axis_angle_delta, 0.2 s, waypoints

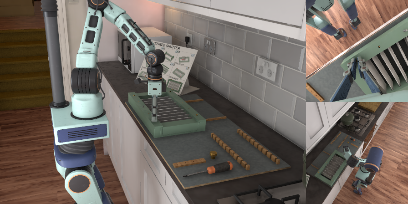R 330 -7 87, -1 0 -100, 33 94 0, 7. Base. Camera -135 -1335 712, 30 88 -36, 95 -32 1

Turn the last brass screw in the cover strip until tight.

position: 0.1 -0.1 -0.2; rotation: -0.15 0.08 -0.99 0.5; gripper: 0.0
base: 0.0 0.0 0.0
